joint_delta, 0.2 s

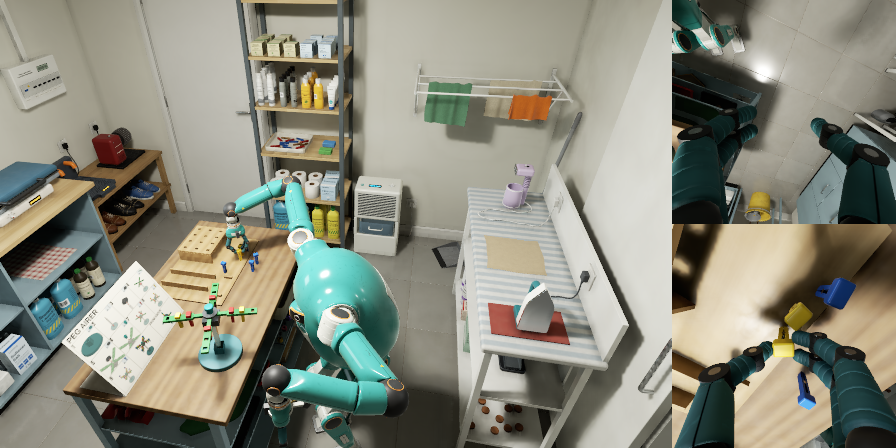R joints 97 123 -98 104 -74 70 -13, 324 -582 895, 0 0 -100, -98 -18 0, 18, tips 0 -19 145, 12 16 146, -12 17 147. L joints 131 129 -91 123 -71 104 103, 295 465 1042, 1 1 -100, 16 99 1, 59, tips 0 39 145, 12 -37 146, -12 -37 146. Torso joints 424. Base. Camera 322 1119 2201, -23 -78 -58, -96 29 -2

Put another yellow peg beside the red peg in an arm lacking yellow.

R550512497498495550501485t500512496i500490497m500490497 L499500498500499499499501t500500500i500500500m500500500 B500500500
